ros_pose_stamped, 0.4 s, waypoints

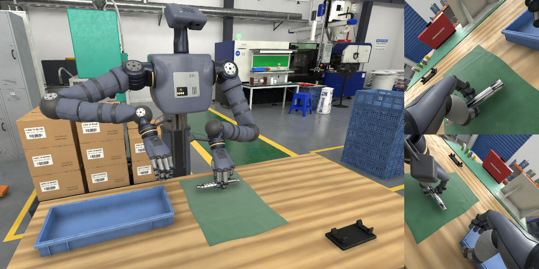R 404 -190 914, 0 0 -100, 96 29 0, 43, tips 15 18 124, 21 76 125, 4 76 125, -12 77 122, -28 79 109. L 448 10 843, 0 0 -100, -100 9 0, 17, tips 16 -28 124, 24 -60 125, 5 -60 125, -10 -43 56, -22 -41 51. Base. Camera 1129 -337 1310, -87 36 -33, 38 93 0
right_pose: {position: {x: 0.4043, y: -0.1901, z: 0.9142}, orientation: {x: -0.597, y: -0.802, z: -0.001, w: 0.002}}
right_gripper: {position: 0.0434}
right_thumb: {thumb_x: 0.0146, thumb_y: 0.0177, thumb_z: 0.1244}
right_index: {index_x: 0.0210, index_y: 0.0762, index_z: 0.1253}
right_middle: {middle_x: 0.0041, middle_y: 0.0760, middle_z: 0.1248}
right_ring: {ring_x: -0.0124, ring_y: 0.0771, ring_z: 0.1217}
right_little: {little_x: -0.0277, little_y: 0.0788, little_z: 0.1094}
left_pose: {position: {x: 0.4484, y: 0.0098, z: 0.8432}, orientation: {x: 0.675, y: -0.738, z: 0.000, w: 0.002}}
left_gripper: {position: 0.0172}
left_thumb: {thumb_x: 0.0157, thumb_y: -0.0280, thumb_z: 0.1241}
left_index: {index_x: 0.0241, index_y: -0.0602, index_z: 0.1248}
left_middle: {middle_x: 0.0050, middle_y: -0.0601, middle_z: 0.1246}
left_ring: {ring_x: -0.0101, ring_y: -0.0433, ring_z: 0.0559}
left_little: {little_x: -0.0221, little_y: -0.0415, little_z: 0.0508}
base: {forward: 0.0000, left: 0.0000, turn_left: 0.000}

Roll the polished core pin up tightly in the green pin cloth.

right_pose: {position: {x: 0.4041, y: -0.1902, z: 0.9138}, orientation: {x: -0.600, y: -0.800, z: -0.002, w: -0.002}}
right_gripper: {position: 0.0438}
right_thumb: {thumb_x: 0.0146, thumb_y: 0.0174, thumb_z: 0.1244}
right_index: {index_x: 0.0210, index_y: 0.0764, index_z: 0.1251}
right_middle: {middle_x: 0.0041, middle_y: 0.0761, middle_z: 0.1249}
right_ring: {ring_x: -0.0125, ring_y: 0.0769, ring_z: 0.1217}
right_little: {little_x: -0.0276, little_y: 0.0787, little_z: 0.1094}
left_pose: {position: {x: 0.4489, y: 0.0099, z: 0.8365}, orientation: {x: 0.675, y: -0.738, z: 0.001, w: 0.002}}
left_gripper: {position: 0.0028}
left_thumb: {thumb_x: 0.0189, thumb_y: -0.0606, thumb_z: 0.1111}
left_index: {index_x: 0.0212, index_y: -0.0436, index_z: 0.1188}
left_middle: {middle_x: 0.0051, middle_y: -0.0463, middle_z: 0.1179}
left_ring: {ring_x: -0.0103, ring_y: -0.0427, ring_z: 0.0557}
left_little: {little_x: -0.0216, little_y: -0.0415, little_z: 0.0511}
base: {forward: -0.0001, left: 0.0000, turn_left: 0.001}
